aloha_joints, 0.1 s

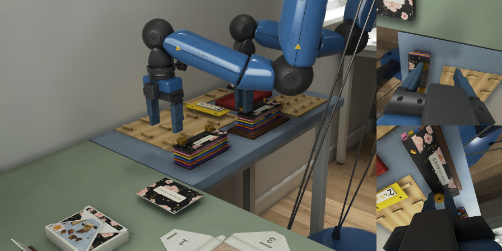R joints -55 12 94 0 -106 159, 328 132 75, 0 0 -100, -97 26 0, 25. L joints 33 0 114 0 -114 57, 369 401 100, 0 0 -100, 100 0 0, 75. Torso joints 666. Base. Camera -392 1066 504, 66 -65 -38, -71 -70 -6
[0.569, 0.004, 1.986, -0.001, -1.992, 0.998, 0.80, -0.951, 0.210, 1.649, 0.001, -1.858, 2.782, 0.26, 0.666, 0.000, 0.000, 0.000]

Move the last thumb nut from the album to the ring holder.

[0.569, 0.004, 1.985, -0.001, -1.992, 0.998, 0.80, -0.951, 0.211, 1.646, 0.002, -1.857, 2.311, 0.00, 0.666, 0.000, 0.000, 0.000]
